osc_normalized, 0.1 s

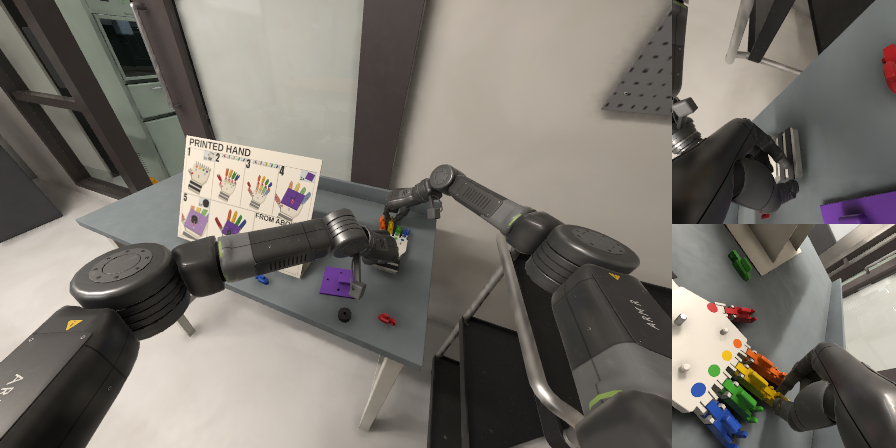R 678 -363 23, 27 -10 -96, 52 85 6, 0, tips 14 40 124, 16 56 125, 7 45 63, -10 43 55, -22 42 50. L 507 -232 27, 48 -6 -87, 12 99 -1, 6, tips 15 -32 125, 15 -63 126, 6 -44 74, -10 -40 66, -21 -40 60. Base. Head -14 32. Camera 139 -23 472, 76 -20 -62, -24 -97 3

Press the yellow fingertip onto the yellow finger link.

[-0.003, 0.002, 0.001, 0.000, 0.000, 0.000, 1.00, 0.000, -0.006, 0.001, 0.000, 0.000, 0.000, 0.000, 0.000, 0.000, 0.000, 0.000, 0.000, 0.000, 0.000, 0.000, -0.003, 0.000, 0.002, 0.000, 0.000, 0.000, 0.89, 0.000, 0.000, 0.000, 0.000, 0.000, 0.000, 0.000, 0.000, 0.000, 0.000, 0.000, 0.000, 0.000, 0.000, 0.000, 0.000, 0.000, 0.000, 0.000, 0.000]
